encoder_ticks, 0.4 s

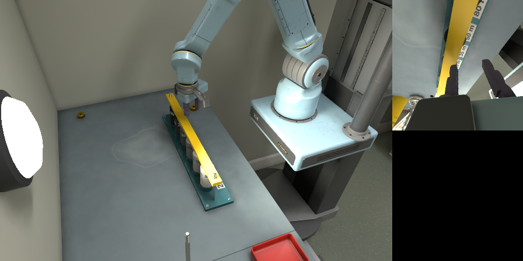R joints -10 27 -19 126 9 34 29, 459 -39 143, 1 0 -100, -88 -48 -1, 42. Torso joints 501. Camera 710 699 736, -27 -71 -65, -94 35 0
1934,2356,1827,3477,2155,2439,2380,42,501

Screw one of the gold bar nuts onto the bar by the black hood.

2206,2325,1978,3540,2039,2368,1882,42,501
